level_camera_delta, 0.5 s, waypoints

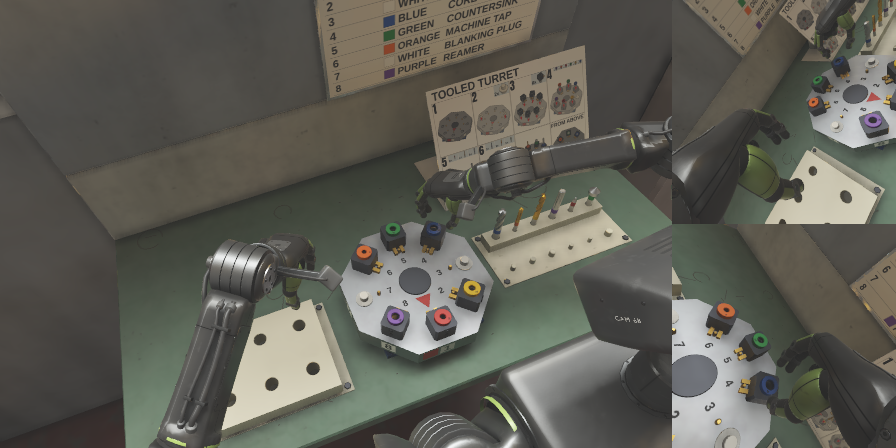R 140 762 616, -4 100 3, -76 -5 65, 43, tips 15 18 125, 24 76 126, 6 75 125, -10 41 66, -22 39 59. L -122 653 405, 0 100 0, -18 0 -98, 58, tips 15 -10 125, 24 -83 126, 6 -83 125, -10 -40 66, -21 -40 59. Base. Camera 929, -7 78 63, 100 10 0

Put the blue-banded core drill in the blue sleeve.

R641512539503528502500t500500500i500501500m500500500r500499500l500500500 L501500500500500500499t500500500i500499500m500499500r500500500l500500499 B500500500
